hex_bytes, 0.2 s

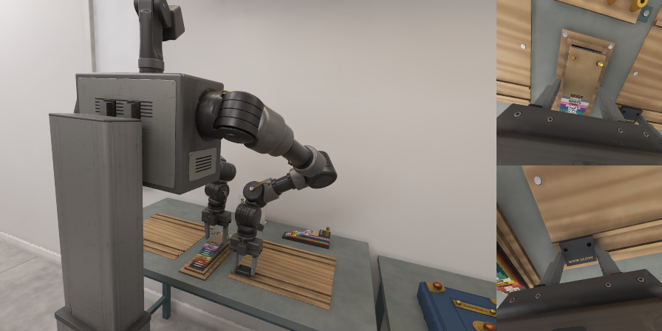R 25 561 850, 0 100 0, 93 0 -37, 57. L -96 517 982, 2 100 5, 93 0 -37, 68. Base. Camera 1437, 1 21 98, 100 -7 0

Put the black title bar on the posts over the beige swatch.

8087FD7FB80080080092781C7747567F377880261B800800800
